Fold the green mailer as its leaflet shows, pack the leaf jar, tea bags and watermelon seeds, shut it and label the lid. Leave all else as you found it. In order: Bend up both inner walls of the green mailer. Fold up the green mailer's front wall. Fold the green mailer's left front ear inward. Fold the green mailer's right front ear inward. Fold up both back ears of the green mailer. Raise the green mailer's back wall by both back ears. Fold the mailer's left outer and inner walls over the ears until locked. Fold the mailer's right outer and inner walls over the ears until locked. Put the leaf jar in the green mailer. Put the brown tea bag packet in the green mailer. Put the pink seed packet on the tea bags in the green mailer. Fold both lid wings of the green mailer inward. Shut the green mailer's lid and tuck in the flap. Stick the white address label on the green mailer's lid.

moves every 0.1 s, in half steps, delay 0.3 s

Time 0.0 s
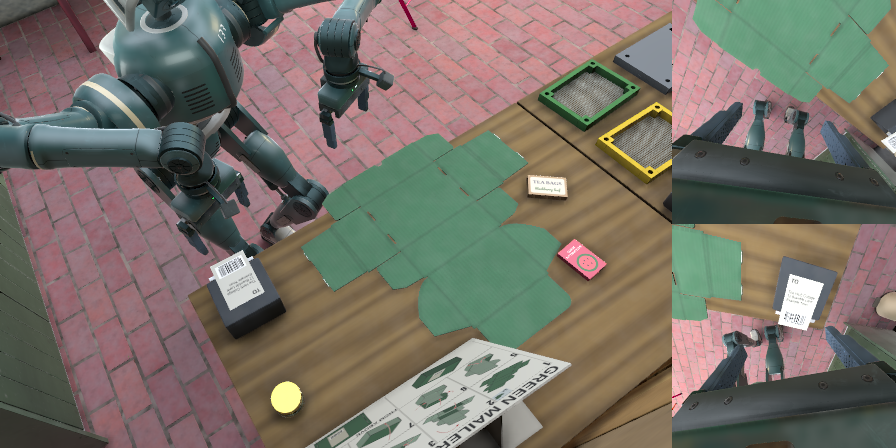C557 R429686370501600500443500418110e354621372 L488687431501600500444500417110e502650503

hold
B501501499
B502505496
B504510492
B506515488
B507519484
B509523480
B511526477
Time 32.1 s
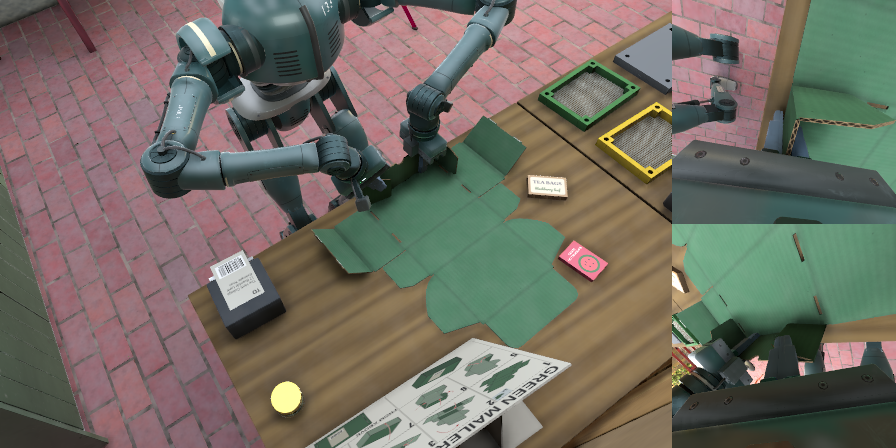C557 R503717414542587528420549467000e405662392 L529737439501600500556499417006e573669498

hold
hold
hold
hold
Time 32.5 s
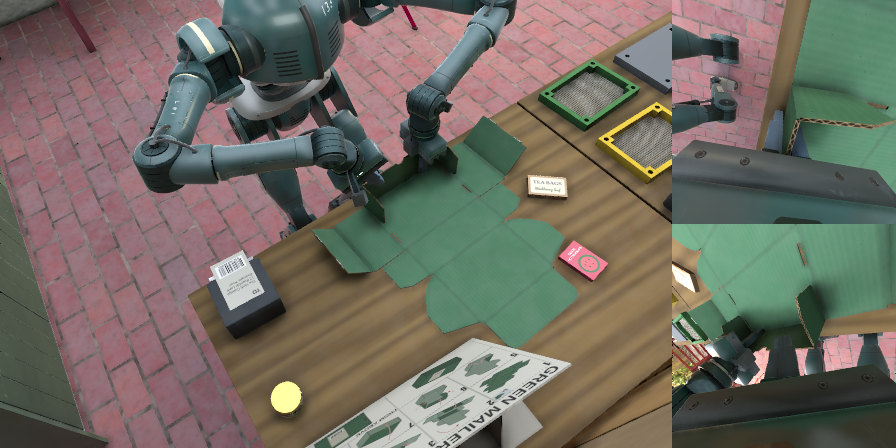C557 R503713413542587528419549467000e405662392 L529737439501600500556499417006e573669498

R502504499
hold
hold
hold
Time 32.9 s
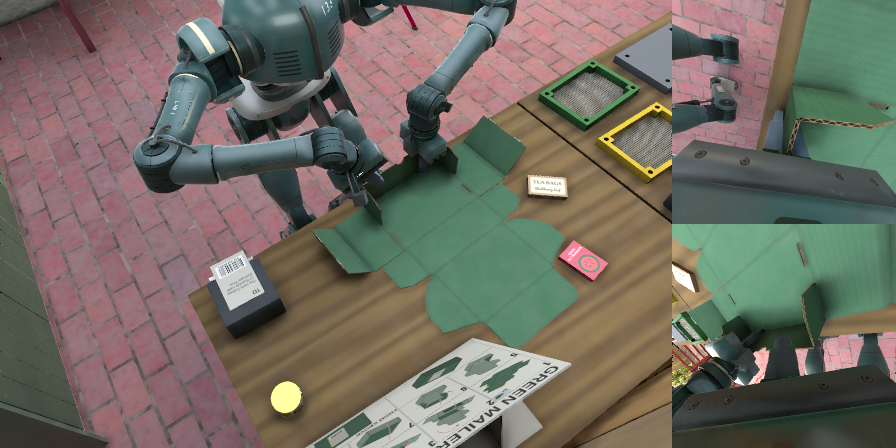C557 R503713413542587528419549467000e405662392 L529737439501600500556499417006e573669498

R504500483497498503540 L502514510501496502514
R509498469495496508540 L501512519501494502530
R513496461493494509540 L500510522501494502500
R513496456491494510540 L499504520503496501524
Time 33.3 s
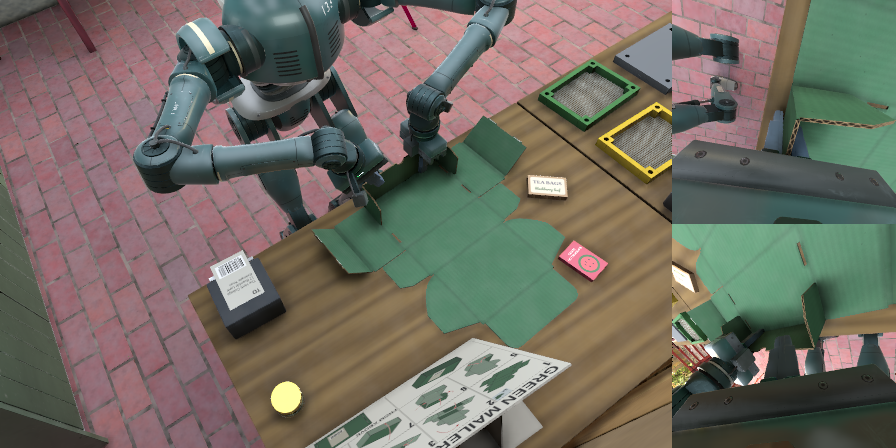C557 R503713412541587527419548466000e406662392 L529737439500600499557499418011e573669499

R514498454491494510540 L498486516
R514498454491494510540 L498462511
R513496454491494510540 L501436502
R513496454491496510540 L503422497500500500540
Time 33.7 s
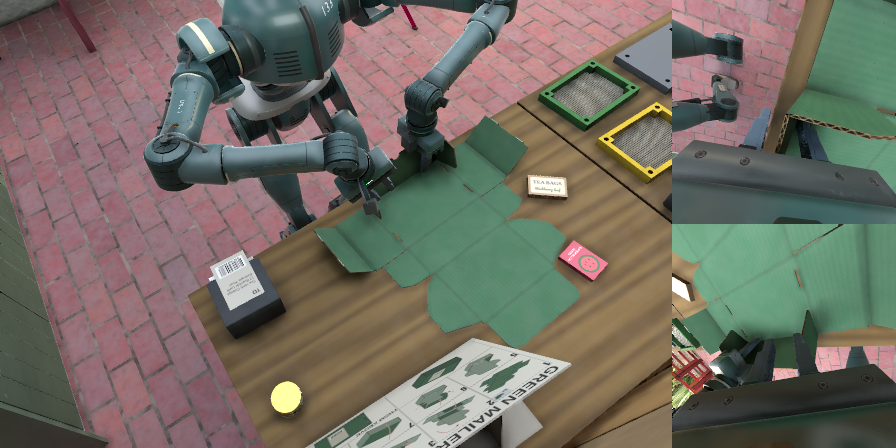C557 R506713402533591524418540460035e412660392 L528736443500600500559500419044e574669501

R514498454491496510540 L508408493500500500540
R513498454491494510540 L515404490500506500540e497452510
R513498454491494510539e540488508 L537420473498534501540e496464506
R513498454493494509500 L561448453496564501540e499488503
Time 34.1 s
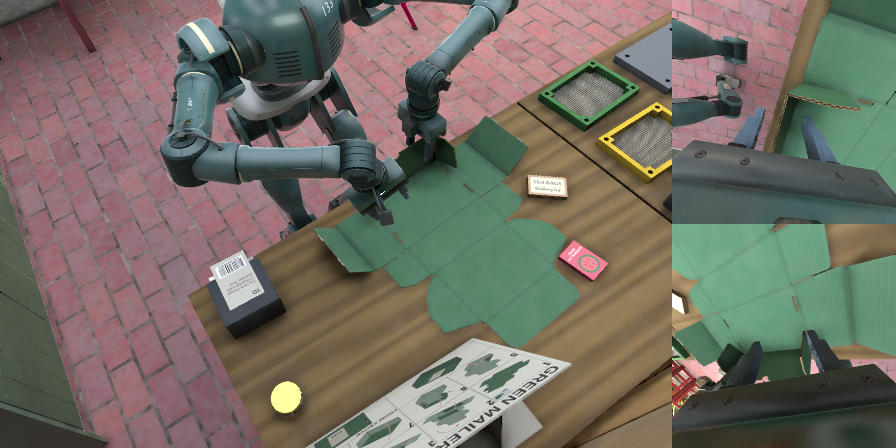C557 R509712393525595519417531454071e420659393 L529720443500600500559500419061e574662502

R513502456493494509500 L578480442496580501500e496504491
R513508456491494510500 L585498437496584500500
R514518458491496510500 L587506437496582500500
R512528465491496510500 L589510436496582500500
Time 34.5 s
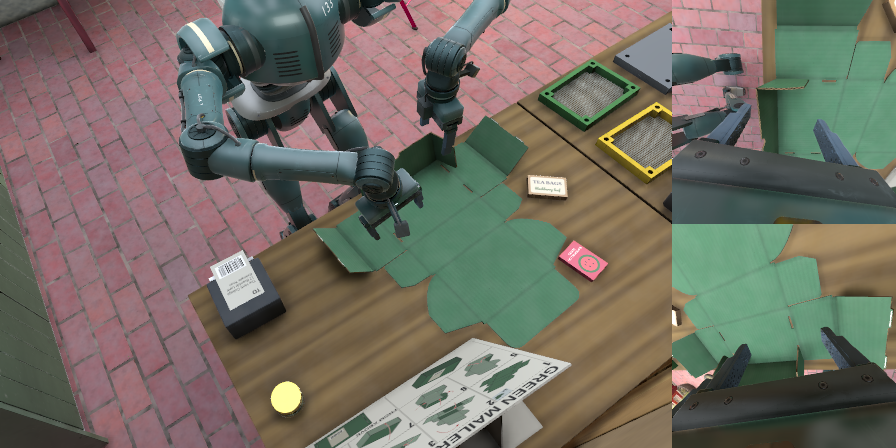C557 R511711383517597514417522449107e429658395 L540708434499600499524499403097e574658502

R512538474490494508500 L588514434496584500500
R510542481490494508500 L583524436496584500500
R508546486493496509500 L565550447496582500500
R507546491493496509500 L544576459496578500500
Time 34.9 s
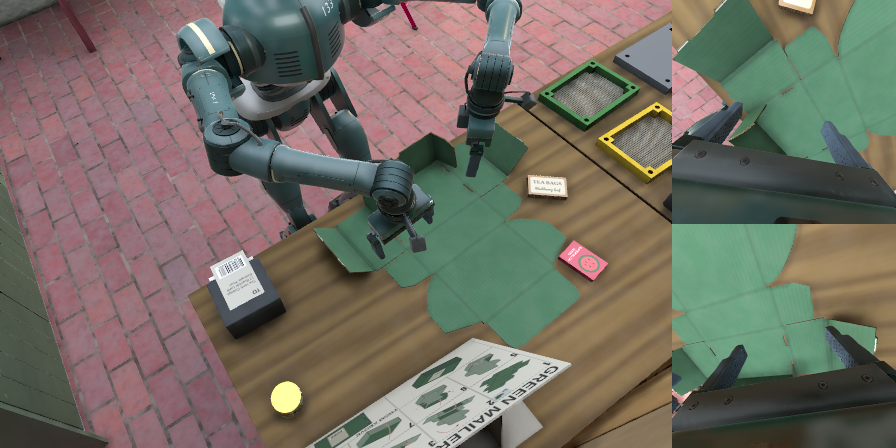C557 R514716375510599508418513444110e438660397 L559709421497600498465497407110e571661496

R506538493 L526578473495556498500
R502528495 L513562484497532497500
R501514497 L504534494
hold
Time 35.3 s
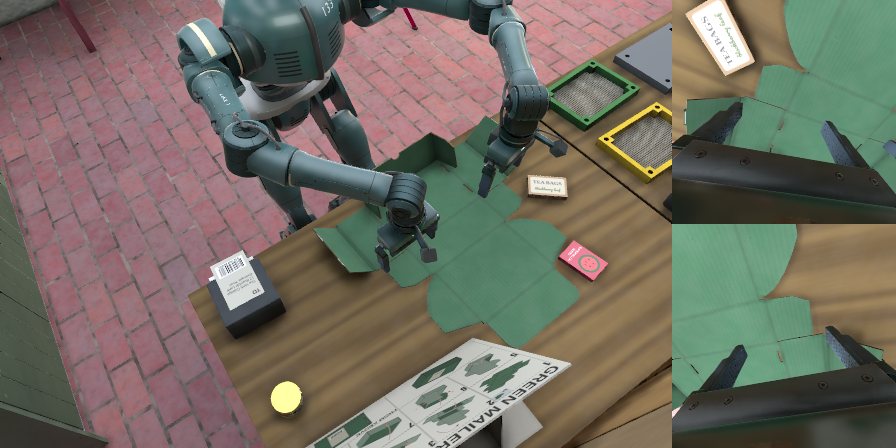C557 R515725373504600504419505442110e444664399 L570722412495600498423495437110e567669489

L500500500498500501500
R500500500
L500500500500500500500
hold
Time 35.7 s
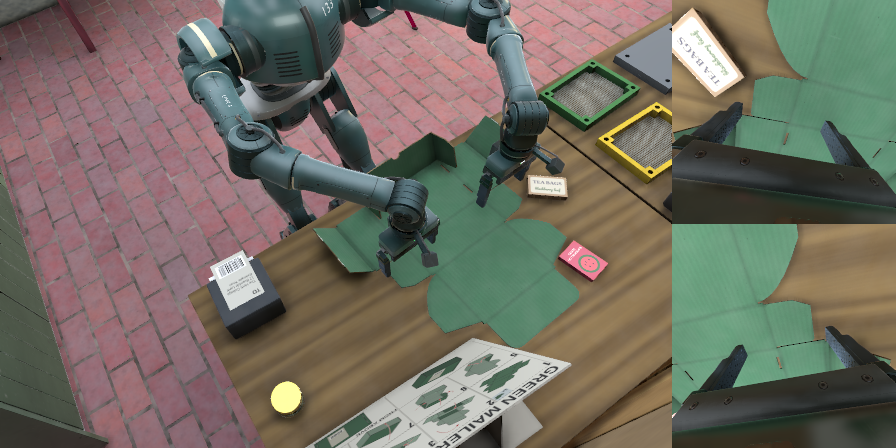C557 R516727373504600503419505442110e444665399 L570726412496600497419495441110e567671488

hold
hold
R499498503 L498498501
hold
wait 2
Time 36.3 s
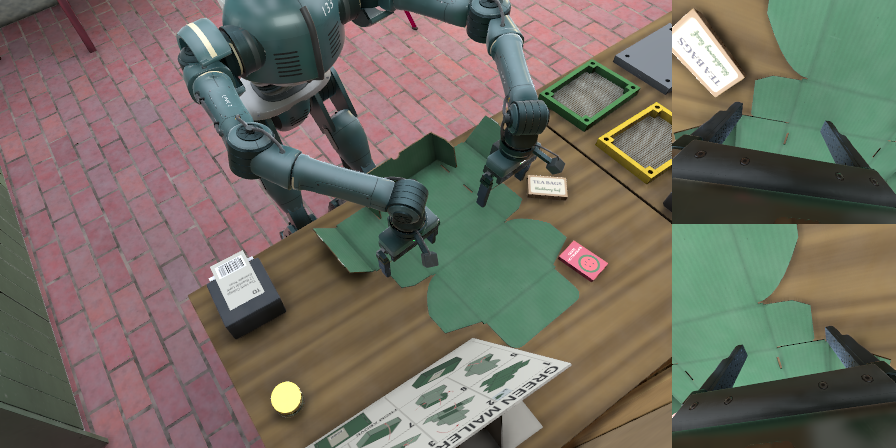C557 R516727373504600503419505442110e444665399 L570726412496600497419495441110e567671488

R502518499 L503518497
R504536500 L505536496
R506544500 L505546496
R506540500 L506540498
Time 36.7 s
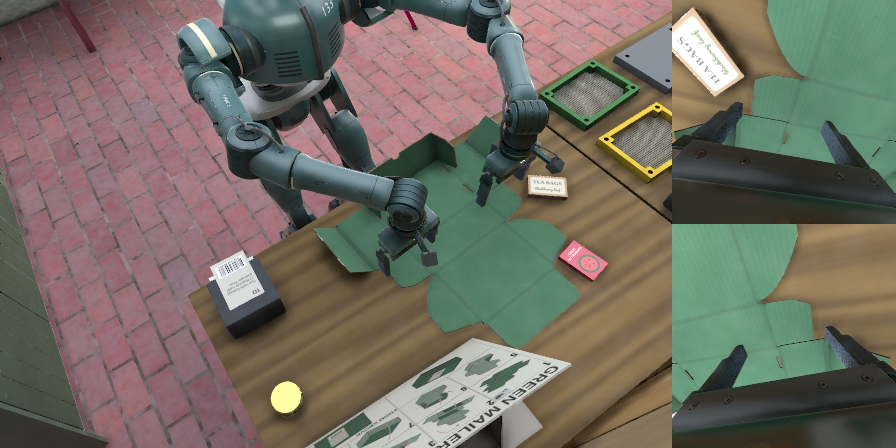C557 R516727373504600503419506442110e444666399 L570726412496600497419495441110e567671488

R504534500 L502532499
R503524501 L500524500
L499512498
R501510502
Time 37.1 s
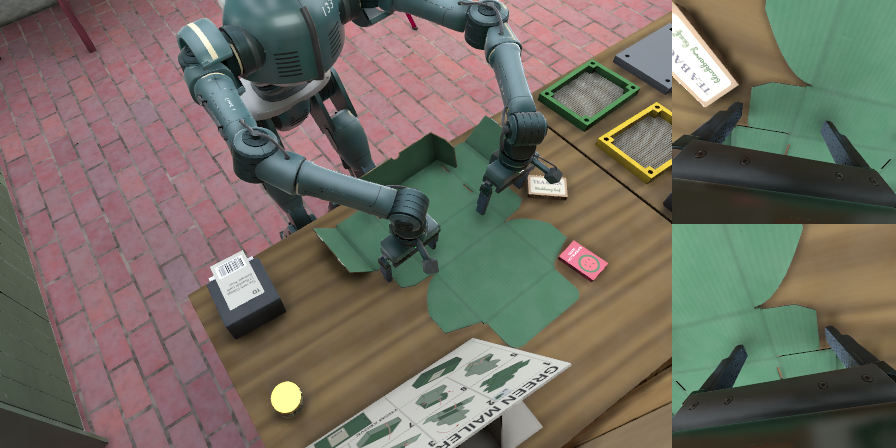C557 R517736373504600504419505442110e446670400 L571735411496600497419495441110e566675487

hold
hold
R510510509 L490506491
R518510514 L482508486499502503500
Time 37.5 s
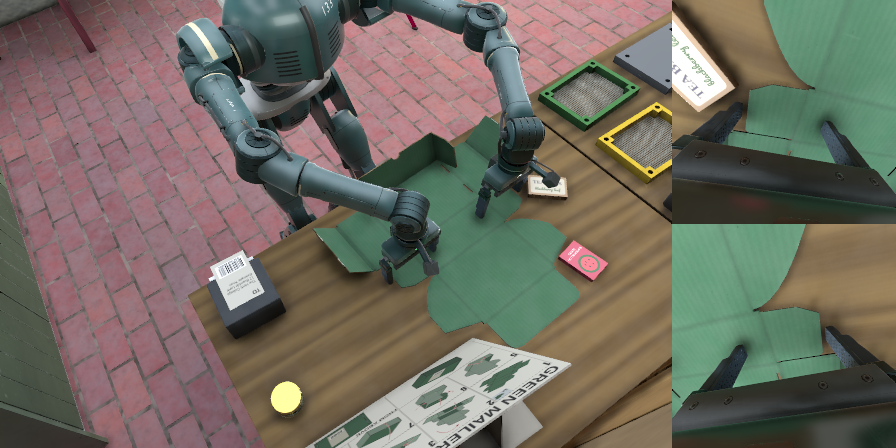C557 R517737373504600502419504442110e446670400 L571736411496600497419495441110e566676487

R521508516 L480508486
R515506511 L486506492
R512496510506500493500 L489496494496502506500
R512484510509498490500 L489482494493502509500
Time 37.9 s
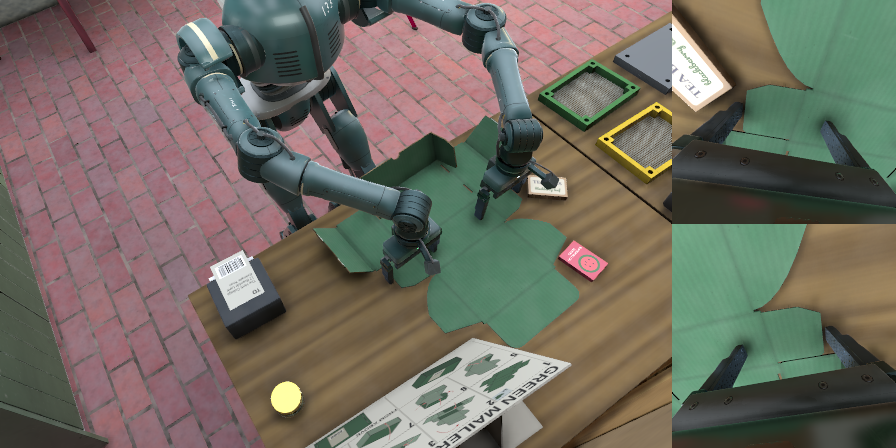C557 R518737374502600501419503442110e448671401 L570737410497600498419496441110e565676485

R512470510511498485500 L488470492491502514500
R513462512513498482500 L486462491487502518500
R513458512514500480500 L483460489486500520500
R516458513517500476488 L483458489483500524488
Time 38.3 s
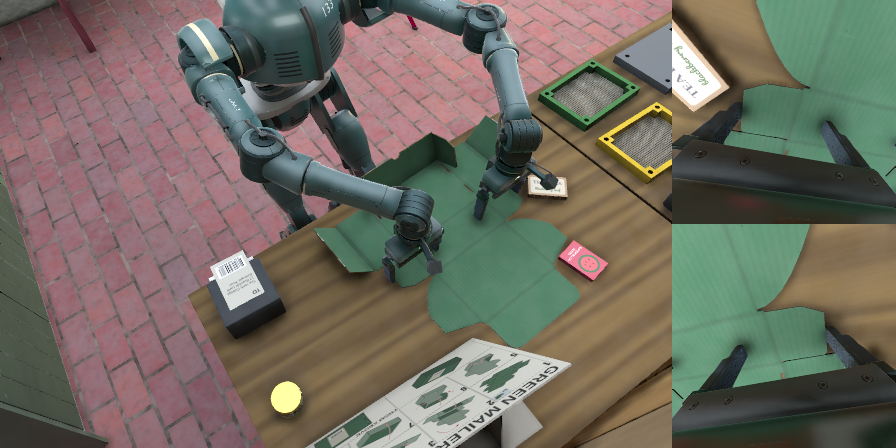C557 R518735373504600504419506442110e446670400 L570735410495600496419494442110e566675487

R516456513519498471500 L483456489480502527500
R516458513522500468476 L484458491478500532473
R520464512528506466500 L482464486478494536500
R524474512531510469477 L479476480481488539474
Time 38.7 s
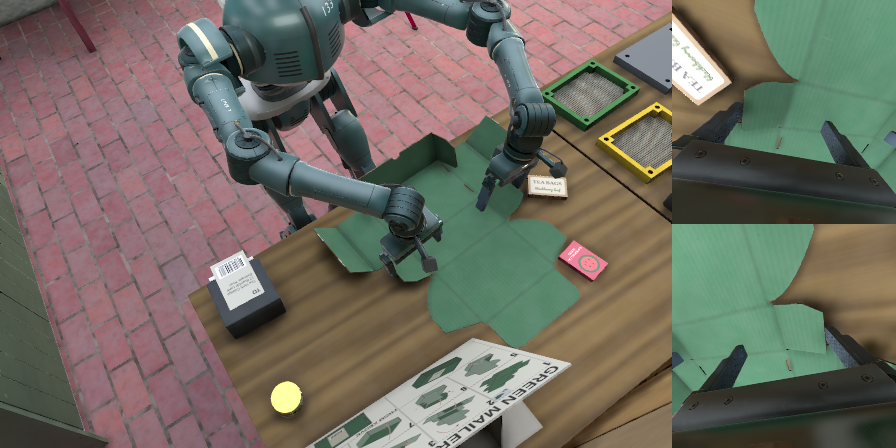C557 R519727374517598512420521444102e440668397 L569726409483598487421478443108e569674491

R530490516526514479500 L474492476491486531500
R532506518517516494478e510506503 L471508475499486520477e494514496
R533520519513516501500 L469522475504486511500e492506490
R531532518510514503478 L475532480505484509480
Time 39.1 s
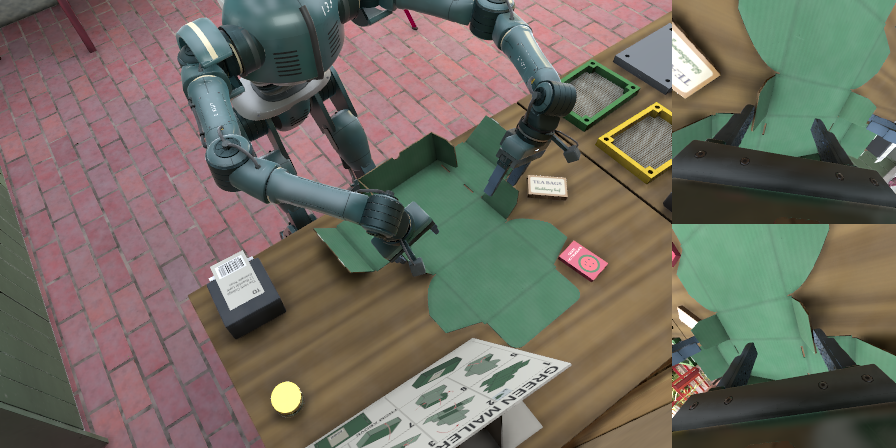C557 R522718376538589527424546454070e434670395 L567717407463589472432454443071e571675495

R524542517508510503500 L479540484507488506500
R518546514505506502491 L480542486503494503491
R519532516 L477526485
R517520517 L479522489
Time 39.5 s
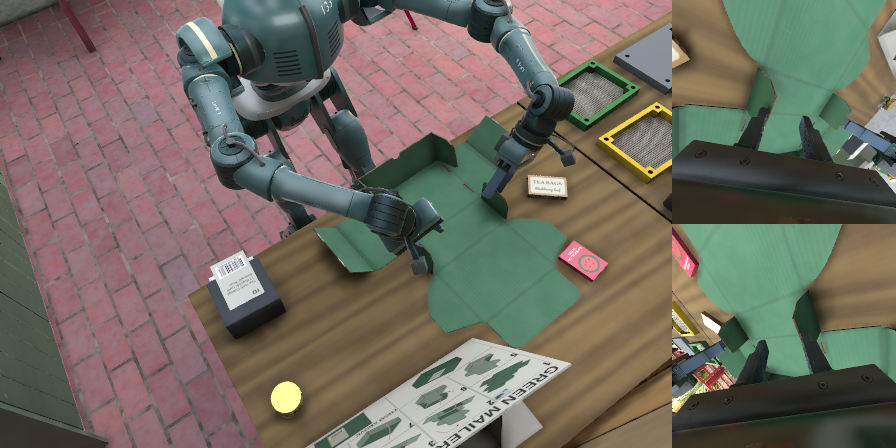C557 R528719379541587528420549465036e438670396 L562720403460587471442451435038e569677492

R519526516 L480526488
R520530512 L482530486
R515532511 L485530489
R511528506 L488526492
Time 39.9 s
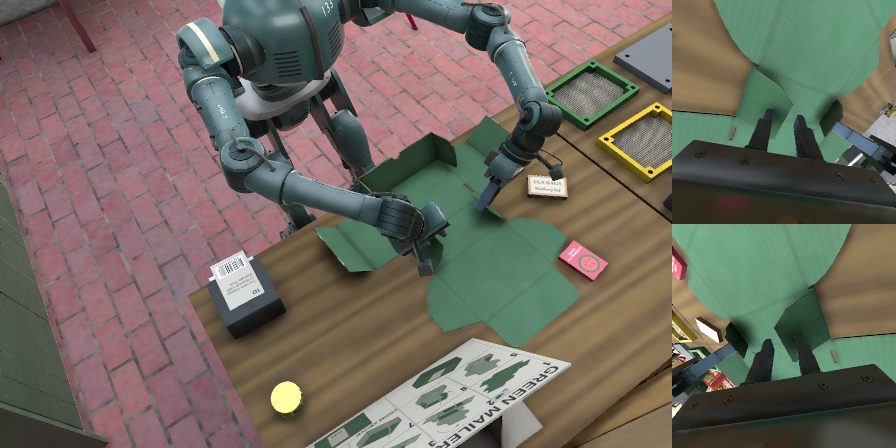C557 R531726382541587529419549468030e441674397 L557726400460587471443451434030e568679490

R506518504 L494516496
hold
L500502500
hold
